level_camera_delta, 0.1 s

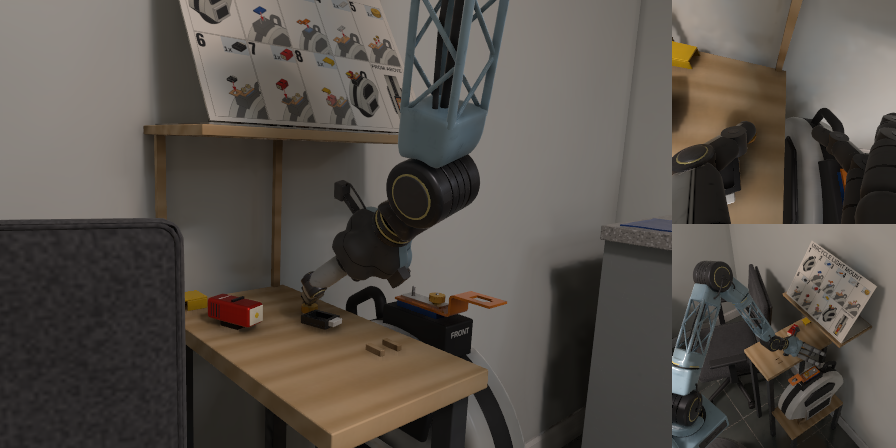R 9 213 790, -38 62 69, 76 -21 61, 74, tips 0 -50 176, 30 122 159, 0 48 178, -30 122 159. Base. Camera 1059, 1 15 99, 100 -3 0

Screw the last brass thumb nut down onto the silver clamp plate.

R530504490500500498501t500500500i500503497m500500500r500503497
